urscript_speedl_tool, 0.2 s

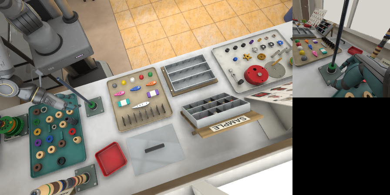R -336 588 211, 36 87 34, 69 -1 -73, 24, tips 12 14 105, 12 65 106, 6 37 62. Base. Camera 1419, -5 93 35, 100 6 0

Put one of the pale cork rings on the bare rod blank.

speedl(in_tool([-0.141, -0.043, -0.033, -0.20, 0.02, 0.35]), a=5)
rq_move(178)
set_thumb([0.000, 0.000, 0.000])
set_index([0.000, 0.000, 0.000])
set_middle([0.000, 0.000, 0.000])
set_base([0.000, 0.000, 0.00])
